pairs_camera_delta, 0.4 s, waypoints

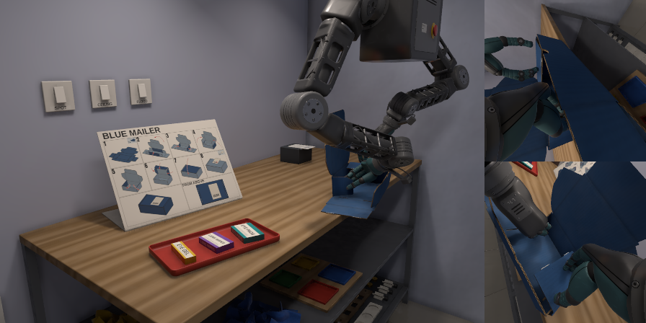R 501 -1 1366, 17 92 34, -98 14 13, 56, tips 15 18 126, 20 85 127, 4 93 126, -12 94 122. L 370 86 1259, -73 60 33, -32 13 -94, 0, tips 14 -40 123, 20 -54 125, 4 -51 124, -12 -48 121. Base. Camera 1194, -2 -97 -23

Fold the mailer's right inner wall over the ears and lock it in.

R: position x=-3 y=-1 z=+16 rotation rx=-2.4 ry=-17.7 rz=-4.6 grip=+24 thumb thumb_x=+0 thumb_y=-18 thumb_z=-1 index index_x=+1 index_y=+12 index_z=-3 middle middle_x=+0 middle_y=+0 middle_z=+0 ring ring_x=+0 ring_y=+0 ring_z=+0 | L: position x=+0 y=+1 z=+0 rotation rx=+0.0 ry=+0.0 rz=+0.1 thumb thumb_x=+3 thumb_y=-24 thumb_z=-11 index index_x=+0 index_y=+17 index_z=-8 middle middle_x=+0 middle_y=+6 middle_z=-4 ring ring_x=+1 ring_y=+4 ring_z=-2 | base forward=+0 left=+0 turn_left=+0.0
